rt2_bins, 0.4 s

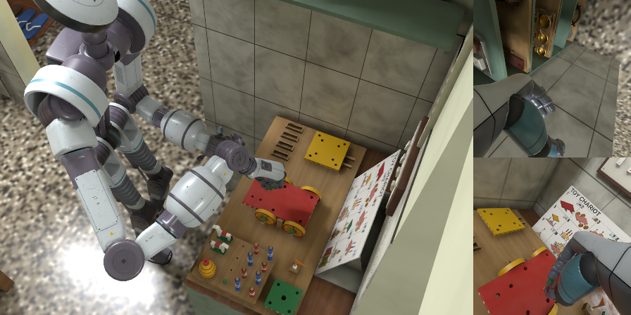R 626 -85 1017, 5 -1 -100, 95 30 5, 0, tips 21 44 153, 24 73 155, 9 56 78. L 332 275 711, -44 83 -34, -71 -9 70, 56, tips 22 -19 153, 30 -96 155, 6 -96 154. Base. Camera 834 -949 2585, -19 50 -84, 95 31 -3

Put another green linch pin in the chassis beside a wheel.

0 141 194 125 130 124 65 255 128 128 128 128 128 128 128 128 128 128 128 128 128 128 128 135 128 128 128 128 128 128 128 128 128 128 128 128
